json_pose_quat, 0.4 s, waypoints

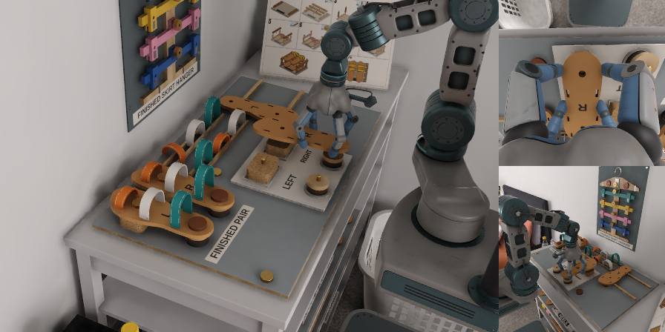R 401 -108 82, 0 0 -100, 66 75 0, 84, tips 0 -52 157, 54 0 157, 0 51 157, -53 0 157. Base. Camera 37 1078 876, 34 -73 -59, -88 -47 6
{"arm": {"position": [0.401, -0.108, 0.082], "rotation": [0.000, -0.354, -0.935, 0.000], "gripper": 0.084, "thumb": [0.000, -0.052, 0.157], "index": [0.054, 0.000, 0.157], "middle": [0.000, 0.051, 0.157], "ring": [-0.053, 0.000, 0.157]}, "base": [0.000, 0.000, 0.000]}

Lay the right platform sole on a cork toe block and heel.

{"arm": {"position": [0.402, -0.107, 0.074], "rotation": [-0.001, -0.359, -0.933, 0.000], "gripper": 0.070, "thumb": [0.000, -0.027, 0.151], "index": [0.013, -0.003, 0.143], "middle": [0.002, 0.014, 0.144], "ring": [-0.014, -0.003, 0.144]}, "base": [0.000, 0.000, 0.001]}
